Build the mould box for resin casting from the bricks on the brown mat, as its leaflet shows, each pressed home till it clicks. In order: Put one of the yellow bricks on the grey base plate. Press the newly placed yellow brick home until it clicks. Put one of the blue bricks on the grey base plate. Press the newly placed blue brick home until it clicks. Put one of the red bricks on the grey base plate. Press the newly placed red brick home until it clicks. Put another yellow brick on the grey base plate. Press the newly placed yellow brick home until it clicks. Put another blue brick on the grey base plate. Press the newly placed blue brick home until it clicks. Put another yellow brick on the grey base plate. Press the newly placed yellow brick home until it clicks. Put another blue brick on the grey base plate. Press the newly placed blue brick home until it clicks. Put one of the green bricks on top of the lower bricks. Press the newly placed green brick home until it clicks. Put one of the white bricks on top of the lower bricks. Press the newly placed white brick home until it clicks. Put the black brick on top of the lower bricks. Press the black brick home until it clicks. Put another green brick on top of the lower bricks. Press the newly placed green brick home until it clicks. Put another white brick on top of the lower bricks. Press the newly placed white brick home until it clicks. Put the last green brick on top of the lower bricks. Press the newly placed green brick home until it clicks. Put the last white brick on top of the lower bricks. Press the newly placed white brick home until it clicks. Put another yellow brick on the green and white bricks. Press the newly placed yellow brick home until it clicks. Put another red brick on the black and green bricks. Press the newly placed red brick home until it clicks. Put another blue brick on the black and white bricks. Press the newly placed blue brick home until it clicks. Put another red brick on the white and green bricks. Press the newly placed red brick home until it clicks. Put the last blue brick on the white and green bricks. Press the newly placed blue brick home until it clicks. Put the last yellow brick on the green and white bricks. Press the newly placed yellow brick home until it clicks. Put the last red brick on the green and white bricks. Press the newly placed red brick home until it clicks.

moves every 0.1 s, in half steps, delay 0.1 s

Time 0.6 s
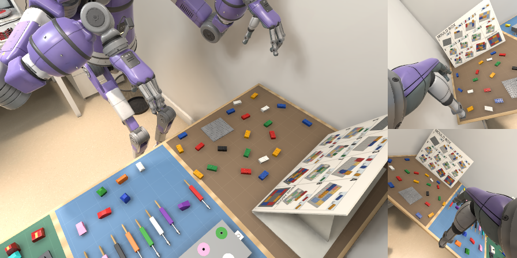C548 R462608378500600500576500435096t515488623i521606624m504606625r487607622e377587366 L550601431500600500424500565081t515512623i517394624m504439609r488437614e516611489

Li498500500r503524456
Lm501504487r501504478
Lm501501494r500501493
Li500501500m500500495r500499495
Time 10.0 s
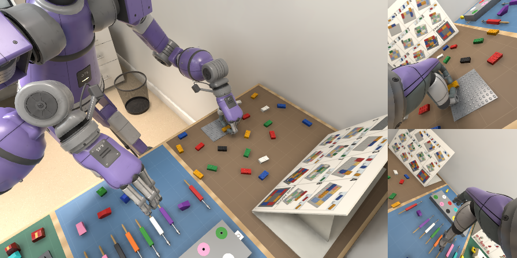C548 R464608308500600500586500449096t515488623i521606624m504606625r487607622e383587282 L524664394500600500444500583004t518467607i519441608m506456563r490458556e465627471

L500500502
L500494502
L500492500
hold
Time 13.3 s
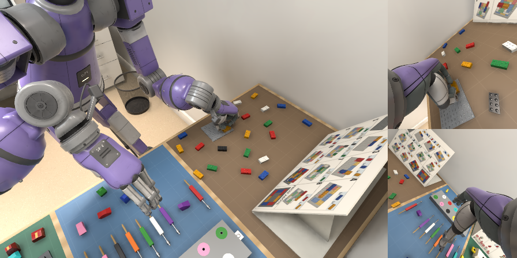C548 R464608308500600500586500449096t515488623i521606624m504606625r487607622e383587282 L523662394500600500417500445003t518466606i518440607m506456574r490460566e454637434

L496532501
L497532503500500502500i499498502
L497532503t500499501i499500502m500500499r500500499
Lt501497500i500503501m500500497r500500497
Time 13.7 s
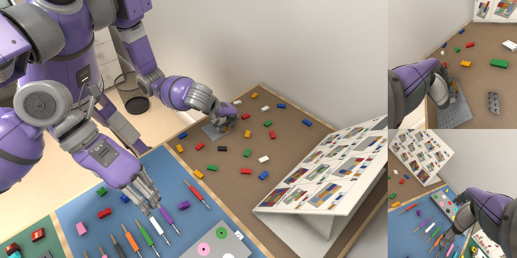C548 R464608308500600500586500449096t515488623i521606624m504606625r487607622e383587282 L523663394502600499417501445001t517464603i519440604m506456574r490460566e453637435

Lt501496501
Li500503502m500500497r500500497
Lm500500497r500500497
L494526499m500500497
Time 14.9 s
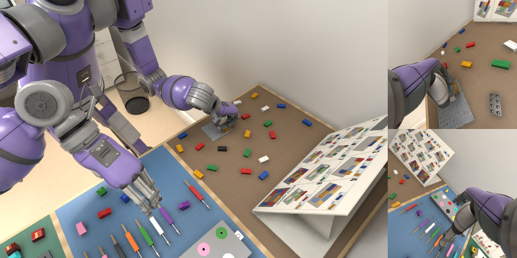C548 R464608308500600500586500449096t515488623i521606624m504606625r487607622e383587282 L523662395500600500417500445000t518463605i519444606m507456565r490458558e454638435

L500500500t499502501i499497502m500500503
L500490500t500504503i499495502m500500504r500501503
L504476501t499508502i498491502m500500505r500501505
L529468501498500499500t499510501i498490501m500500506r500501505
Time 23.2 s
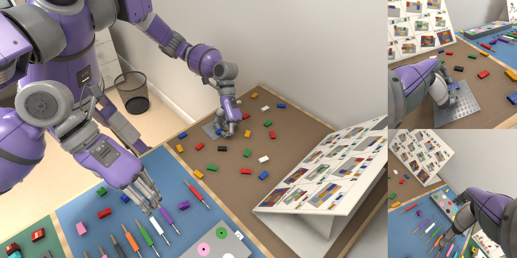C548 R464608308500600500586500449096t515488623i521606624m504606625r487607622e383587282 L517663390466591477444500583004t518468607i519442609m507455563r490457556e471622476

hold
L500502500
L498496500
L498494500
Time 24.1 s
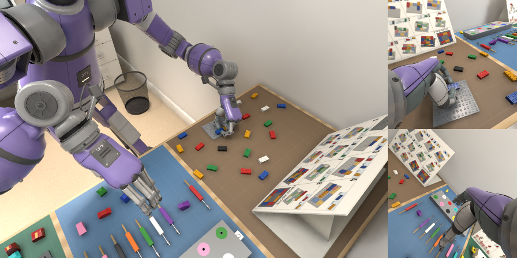C548 R464608308500600500586500449096t515488623i521606624m504606625r487607622e383587282 L517662390466591477444500583004t517468607i519442608m507455563r490457556e471622476

L501504498496496507500
L500506500
L500508500
hold
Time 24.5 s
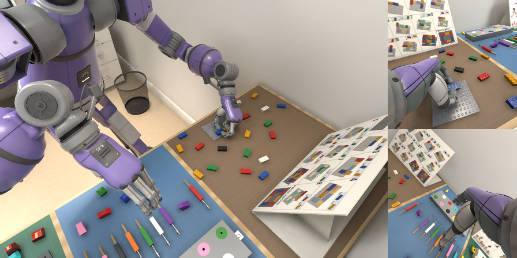C548 R464608308500600500586500449096t515488623i521606624m504606625r487607622e383587282 L517663389463589473442500581004t517468607i519442608m507455563r490457556e471622476

L500500500
L498494500
hold
L500496500t501494496
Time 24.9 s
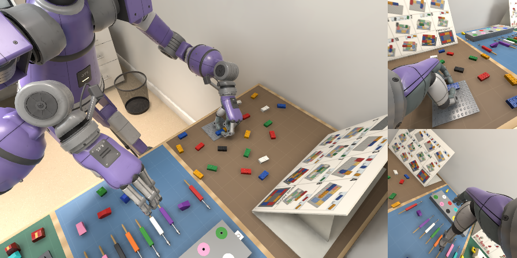C548 R464608308500600500586500449096t515488623i521606624m504606625r487607622e383587282 L517663389463589474442500581004t517468607i519442608m507455563r490457556e471622476

hold
hold
hold
hold
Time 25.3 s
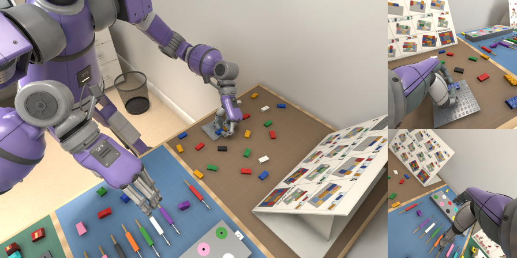C548 R464608308500600500586500449096t515488623i521606624m504606625r487607622e383587282 L517662389463589474442500581004t518468607i519442608m507455563r490457556e471622476

L500504500t500495498i501508496
L500508500t500498499i500503498
Lt500501500i500499500
L500500500
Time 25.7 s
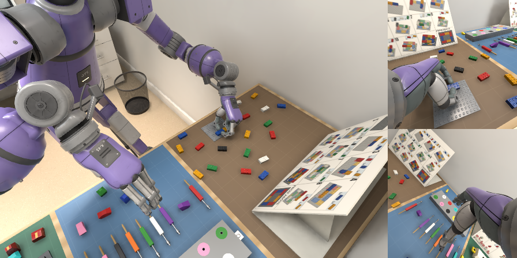C548 R464608308500600500586500449096t515488623i521606624m504606625r487607622e383587282 L517663389463589474442500581004t518468607i519441609m507455563r490457556e471622476

L500488500t500503501i500498500
L500478500503500495500t500503500i500497500
L498480499515500478500i499495500m500501503r500501502
L492490494529500460500t500500499m500501506r500501505
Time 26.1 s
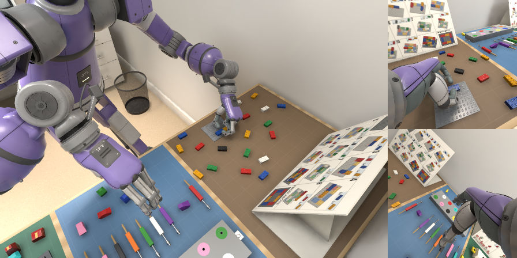C548 R464608308500600500586500449096t515488623i521606624m504606625r487607622e383587282 L517660389469592478442500581009t518471607i519438609m507456563r490458556e472621477

L490496492535500450500i499498499r500503506
L492498492535500450500m500500506r500502506
L495498495523500466500m500500506r500501505
L500498498509500485500
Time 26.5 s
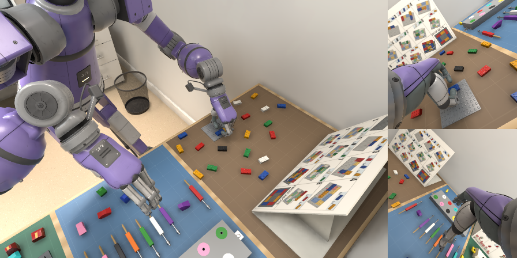C548 R464608308500600500586500449096t515488623i521606624m504606625r487607622e383587282 L517660389497600498442500581009t518471607i518436608m507456570r490460563e471622476

Lr500499502
hold
L500500500500508500500t499497500i500503500r500500501
L500500500500544500500t500498499i500501499
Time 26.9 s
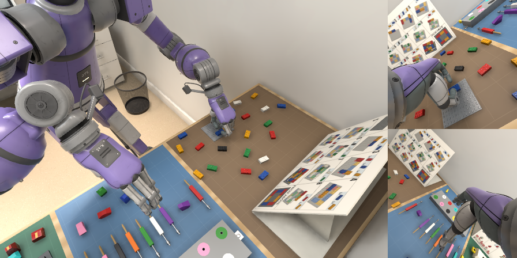C548 R464608308500600500586500449096t515488623i521606624m504606625r487607622e383587282 L517660389500600500443500582009t518470607i518436608m507456574r490460566e471623475

L500502500500584502500t500496499i500503499m500500499r500500499e565448521
L502500501500604502500t500498500i500501500m499500501r500500501
L502498500498610500500t500499500i500502500m499500500r500500499
L502498500498610500500i500501501m500500501r500500501e562478458
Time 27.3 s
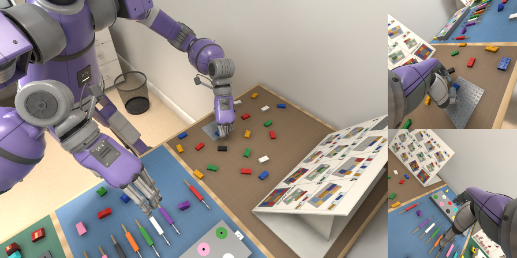C548 R464608308500600500586500449096t515488623i521606624m504606625r487607622e383587282 L517660389500600501506499600004t518467606i518438607m506457574r490460566e485613476

L502498500498610500500i500501500
L500498498499610502500t500498499i500503499m500500499r500500499
L500498498500604502500t500500501i500501500m499500500r500500499
L500498498500566502500t500498499i500503499m500500499
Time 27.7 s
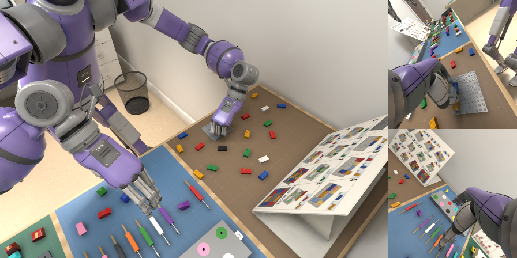C548 R464608308500600500586500449096t515488623i521606624m504606625r487607622e383587282 L517660389500600500567500574003t518466606i518440607m506457573r490460566e494611466

Lt500500501i500500501m500500501r500500501
hold
hold
L500506500
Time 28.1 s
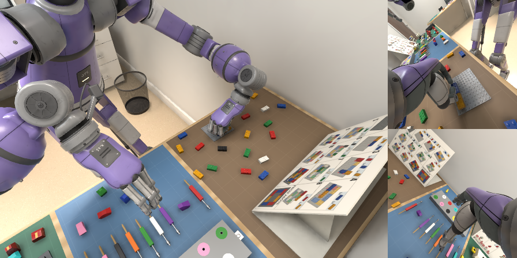C548 R464608308500600500586500449096t515488623i521606624m504606625r487607622e383587282 L517660389500600500581500559002t518466606i518440608m506457574r490460566e498610459

L500514500
L498528500
L499534502
L497534505
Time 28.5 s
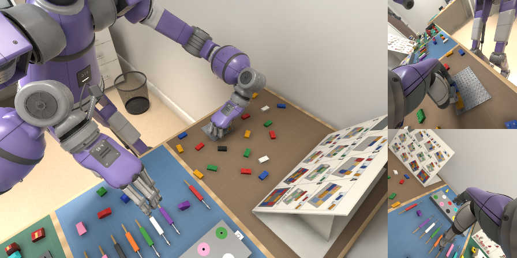C548 R464608308500600500586500449096t515488623i521606624m504606625r487607622e383587282 L517662388500600499581501559001t518465605i519441607m506457574r490460566e497611459

L497532505502502500500i499499502
L497532505t500500501i499499502
Lt501498501i500501502m500500498r500500497
Lt501497500i500503501m500500497
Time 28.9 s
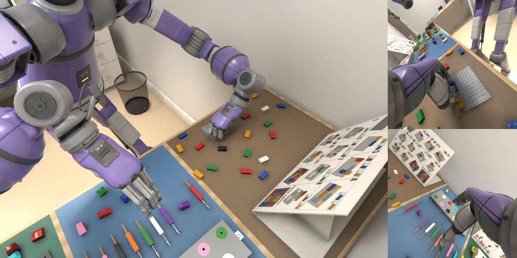C548 R464608308500600500586500449096t515488623i521606624m504606625r487607622e383587282 L517663388500600499581500558000t518464603i519441604m506457574r490460566e497611459

Lt501497501m500500497r500500497
Lm500500497r500500497
Lm500500497r500500497
L499520506m500500497r500500497
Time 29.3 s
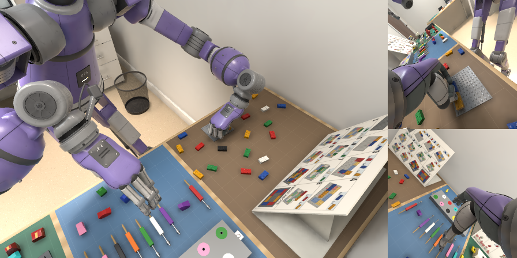C548 R464608308500600500586500449096t515488623i521606624m504606625r487607622e383587282 L516663388500600499581501558000t518462602i519442603m506457570r490460561e497611458

L499512506
L499504504m500500497r500499497
L499500504t500500502i500501503m500500497
L499500502t500502502m500500497r500499498
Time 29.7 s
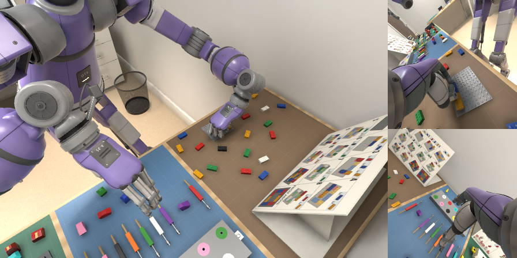C548 R464608308500600500586500449096t515488623i521606624m504606625r487607622e383587282 L516663388500600500581500558000t518461604i519444605m506457566r490459558e497611459

Li500498502m500499498r500499499
Lt500505502i499495503m500500509r500501508
Lt499505502i498494503
L500500500t499506503i498492504m500501507r500502507
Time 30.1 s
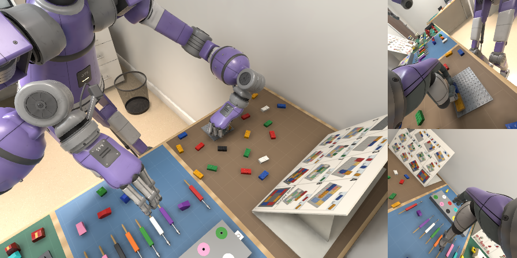C548 R464608308500600500586500449096t515488623i521606624m504606625r487607622e383587282 L516662388500600500581500558000t518463605i519443606m506457569r490459561e497611459

L500490500t499511502i497487503m500500502r500500503
L503478497500496500500t499514502i497485502m500499501
L513470476500484500500i499494499
L525470451500470500500t500503499i500500498
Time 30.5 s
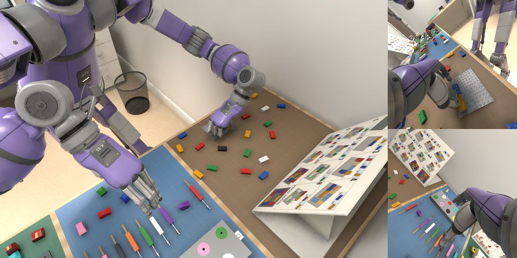C548 R464608308500600500586500449096t515488623i521606624m504606625r487607622e383587282 L517658387500600500579500562020t517478607i516428609m506456574r490460566e498610459

L538482421500454500500t500498499
L548494400500440500500
L550500391500434500500i500501500
L552504391500434498500
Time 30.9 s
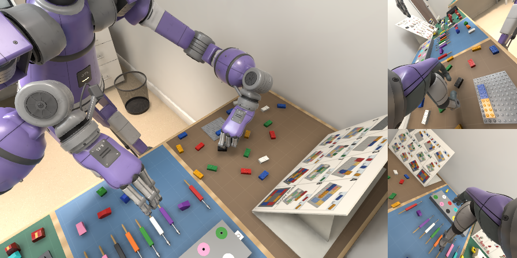C548 R464608308500600500586500449096t515488623i521606624m504606625r487607622e383587282 L526656368499600501550500587018t517476606i517430607m506456574r490460566e499612447

L547510404500442498500
L538518419500450498500
L527526442500462498500
L518528463500476498500
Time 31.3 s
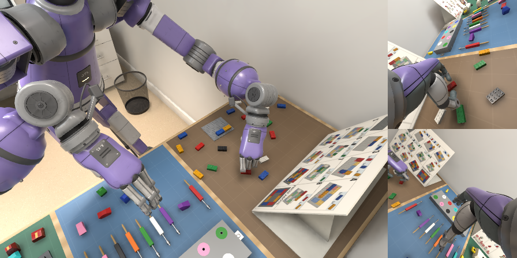C548 R464608308500600500586500449096t515488623i521606624m504606625r487607622e383587282 L534659351499600501516499599017t517475606i517431608m506456574r490460566e499613434

L508520484
L502508493498496499500
hold
hold
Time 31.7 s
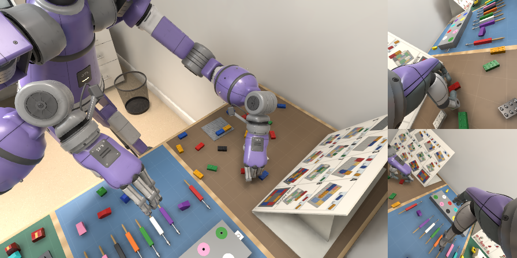C548 R464608308500600500586500449096t515488623i521606624m504606625r487607622e383587282 L535662349500600500511500599017t517475606i517431607m506456574r490460566e498614432

L500512500t500498500i500503500
L500522500500502500500t501496500i501505500
L500518500
Lt501497500i501505500
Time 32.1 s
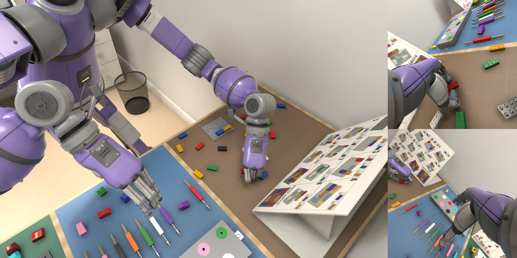C548 R464608308500600500586500449096t515488623i521606624m504606625r487607622e383587282 L535665349500600500512500599012t517472607i518435608m506456574r490460566e498614431

Lt500498500i500505500
Lt500498500i500505500
Lt500497500i500505500
Lt500497500i501505500
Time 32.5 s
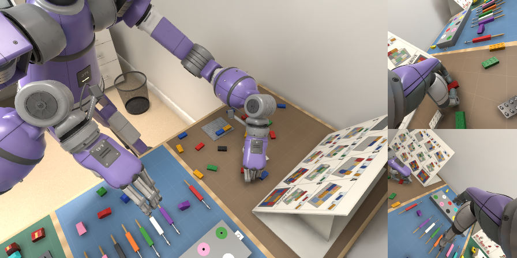C548 R464608308500600500586500449096t515488623i521606624m504606625r487607622e383587282 L535665349500600500512500599006t518469607i518441608m506456574r490460566e498614431

Lt500499500i500501500
Lt500498498i500502498m500500499r500500499
L500488500t501495497i501505497m500500497r500500497
L499474502500502500500t501493496i502507496
L495462522500512498500m500500497r500500497
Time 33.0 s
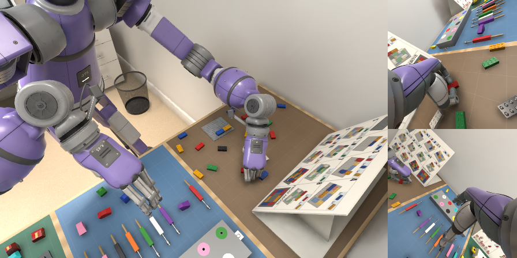C548 R464608308500600500586500449096t515488623i521606624m504606625r487607622e383587282 L535663349500600500512500599004t518468606i518441608m507456572r490460564e498614432

L487464548500524500500t500493497i501509496m500500497r500500497
L478478579500536500500m500500497r500500497
L473490601500546502500m500500497r500500497
L472500612500552502500
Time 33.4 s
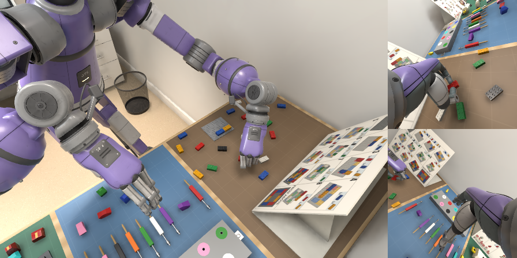C548 R464608308500600500586500449096t515488623i521606624m504606625r487607622e383587282 L533657358501600500527500596004t518467606i518441608m507456569r490460561e499613440

L472500612500554502500m500500497r500499497
L470502614500554502500
L472504612500554502500m500500497r500499498
L475508599502546501500
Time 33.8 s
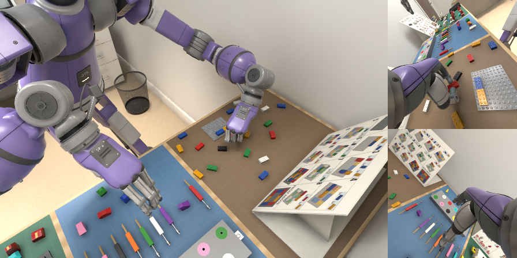C548 R464608308500600500586500449096t515488623i521606624m504606625r487607622e383587282 L527657381501600499560500580004t518468607i518441608m507456566r490459558e499611455

L477510584502540501500m500499498r500499499
L484514560500530502500
L490514535500518500500
L496512519i502509495m500500499r500499499
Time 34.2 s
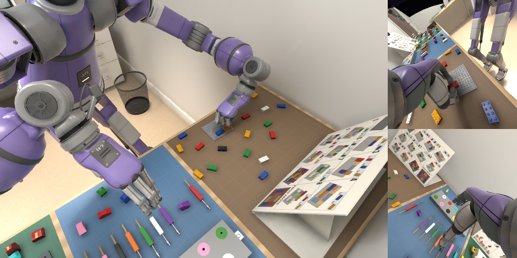C548 R464608308500600500586500449096t515488623i521606624m504606625r487607622e383587282 L522659399500600499581500559004t518468607i518441608m507455563r490458557e497608466

hold
L500500500500500502500
hold
hold
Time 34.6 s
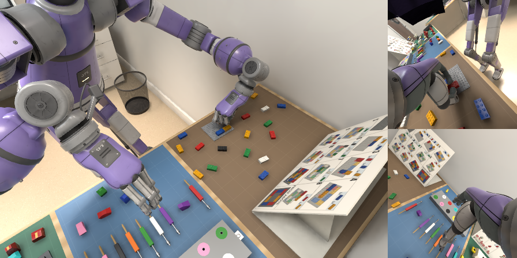C548 R464608308500600500586500449096t515488623i521606624m504606625r487607622e383587282 L521660400500600500582500557004t518468607i519441608m507455563r490457556e497608466

L500508500500502500500
L501514498
L501514496
L503510495
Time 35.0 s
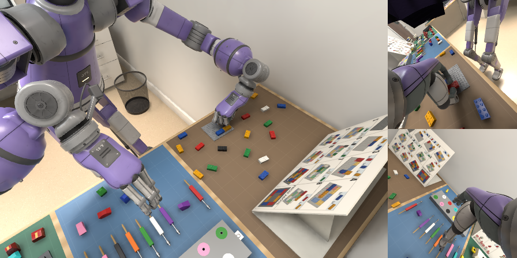C548 R464608308500600500586500449096t515488623i521606624m504606625r487607622e383587282 L521662400500600500583500556004t518468607i519441608m507455563r490457556e497608465

L501508498
L502508500
L500508500
L500506500
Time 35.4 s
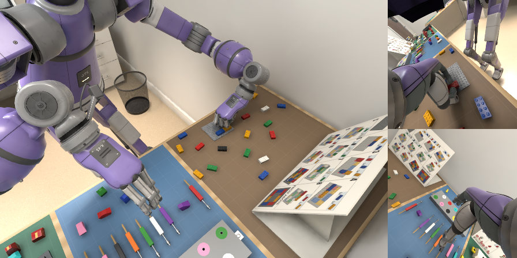C548 R464608308500600500586500449096t515488623i521606624m504606625r487607622e383587282 L522663400500600500583500556004t518467607i519441608m507455563r490457556e497609464

L500500500
L500494500
L500492500
hold
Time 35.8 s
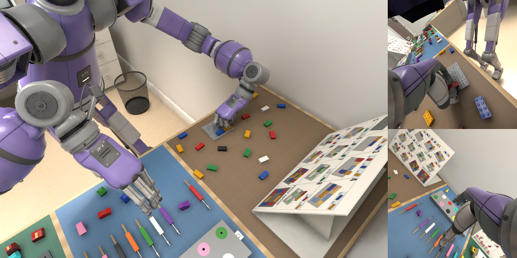C548 R464608308500600500586500449096t515488623i521606624m504606625r487607622e383587282 L522663400500600500582500557004t518467607i519441608m507455563r490457556e497609464

hold
hold
L500504500t500495497i501507496
L500508500t500498499i500502499
Lt500501500i500499500
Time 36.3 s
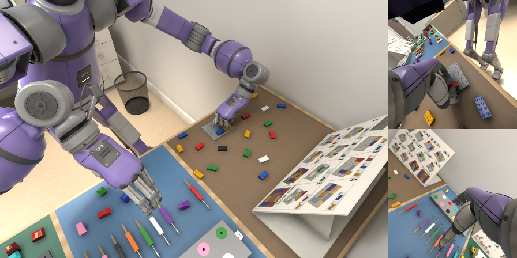C548 R464608308500600500586500449096t515488623i521606624m504606625r487607622e383587282 L522663400500600500582500557004t518467607i519441608m507455563r490457556e497609464

L500498500t500502500i500499500
L500484500t500503501i500498500
L500474500t500503501i500498500
L500478500t500502500i500497500m500500501
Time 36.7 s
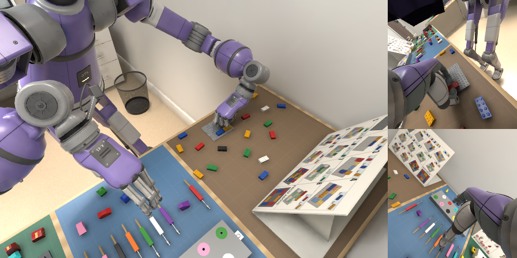C548 R464608308500600500586500449096t515488623i521606624m504606625r487607622e383587282 L522661400500600500582500557008t518470607i518439608m507455563r490457556e497609464

Lt500500499i500497499m500501505r500502505
Li499498499m500502507r500503506
Lm500502508r500502508
L500500500500494500500t500497500i500503500m500500507r500501506
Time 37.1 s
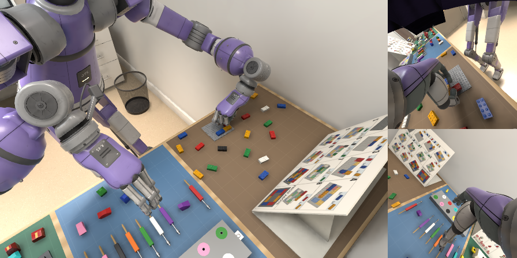C548 R464608308500600500586500449096t515488623i521606624m504606625r487607622e383587282 L522660400500600500582500557009t518471607i518436607m507457570r490460562e497608465

L500500502500456500500t499498500i500501500e483496539
L501502504500416500500t500496499i501503499m500499501r500500501
L501502506500394500500t500498500i500501500m500500501r500500501
L501500506500386500500t500499499i500502499r500499500
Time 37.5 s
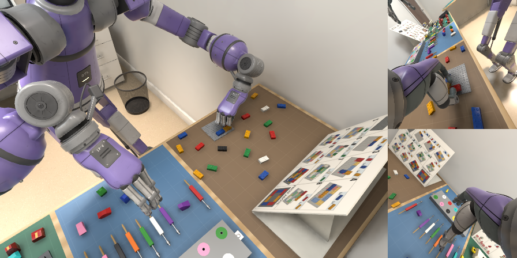C548 R464608308500600500586500449096t515488623i521606624m504606625r487607622e383587282 L522660400500600501546500589005t518467606i518439607m507457573r490460565e491607476

L501500504500388498500t500500501i500501501r500500501
L500500502500388498500t500501500i500501500
L500498502498390499500t500497499i500503499m500500498r500500499e437522530
L500498502498394499500t500500499i500501500m500499500r499500500
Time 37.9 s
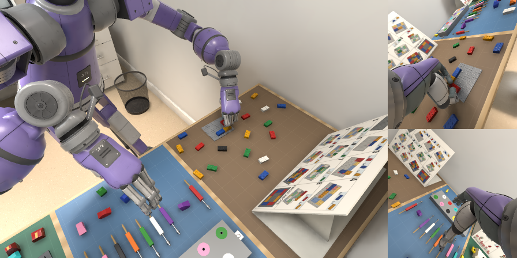C548 R464608308500600500586500449096t515488623i521606624m504606625r487607622e383587282 L522660401500600501469499595003t518467606i518440607m507457574r490460566e479608487

L500500502498432499500t500497499i500502499m500500499r500500499
L502500500500472498500t500500501i500499501m499500501r500500501
hold
Lm500500501
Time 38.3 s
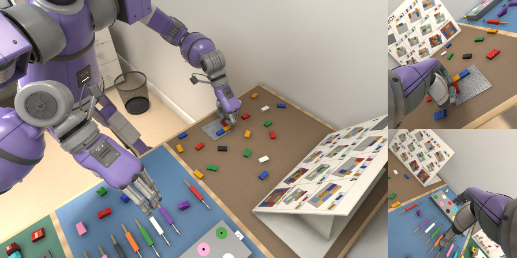C548 R464608308500600500586500449096t515488623i521606624m504606625r487607622e383587282 L523660401500600500442500581002t518465606i518441607m506457573r490460566e473613487

Lt500501500
L500506500
L500514500
L499526502
L499532502
